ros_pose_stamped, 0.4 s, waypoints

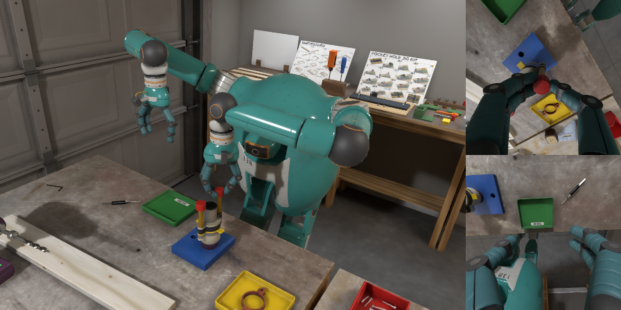R 383 -222 271, 0 0 -100, -1 -100 0, 79, tips 0 -49 145, 12 48 146, -12 48 147. L 413 30 186, 0 0 -100, -72 69 0, 15, tips 0 16 145, 12 -16 146, -12 -16 146. Base. Camera 1101 511 721, -75 -48 -45, -56 83 4
right_pose: {position: {x: 0.3835, y: -0.2220, z: 0.2711}, orientation: {x: 1.000, y: -0.005, z: -0.001, w: 0.001}}
right_gripper: {position: 0.0793}
right_thumb: {thumb_x: 0.0000, thumb_y: -0.0486, thumb_z: 0.1454}
right_index: {index_x: 0.0115, index_y: 0.0477, index_z: 0.1464}
right_middle: {middle_x: -0.0115, middle_y: 0.0480, middle_z: 0.1468}
left_pose: {position: {x: 0.4133, y: 0.0303, z: 0.1859}, orientation: {x: -0.392, y: 0.920, z: 0.002, w: 0.002}}
left_gripper: {position: 0.0148}
left_thumb: {thumb_x: 0.0000, thumb_y: 0.0158, thumb_z: 0.1448}
left_index: {index_x: 0.0115, index_y: -0.0163, index_z: 0.1456}
left_middle: {middle_x: -0.0115, middle_y: -0.0159, middle_z: 0.1458}
base: {forward: 0.0000, left: 0.0000, turn_left: 0.000}

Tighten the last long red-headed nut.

right_pose: {position: {x: 0.3836, y: -0.2223, z: 0.2712}, orientation: {x: 1.000, y: -0.005, z: -0.001, w: 0.001}}
right_gripper: {position: 0.0799}
right_thumb: {thumb_x: 0.0000, thumb_y: -0.0488, thumb_z: 0.1453}
right_index: {index_x: 0.0115, index_y: 0.0481, index_z: 0.1464}
right_middle: {middle_x: -0.0115, middle_y: 0.0484, middle_z: 0.1468}
left_pose: {position: {x: 0.4141, y: 0.0298, z: 0.1871}, orientation: {x: -0.238, y: 0.971, z: 0.003, w: -0.001}}
left_gripper: {position: 0.0133}
left_thumb: {thumb_x: 0.0000, thumb_y: 0.0170, thumb_z: 0.1450}
left_index: {index_x: 0.0115, index_y: -0.0173, index_z: 0.1456}
left_middle: {middle_x: -0.0115, middle_y: -0.0169, middle_z: 0.1458}
base: {forward: -0.0001, left: -0.0001, turn_left: 0.000}
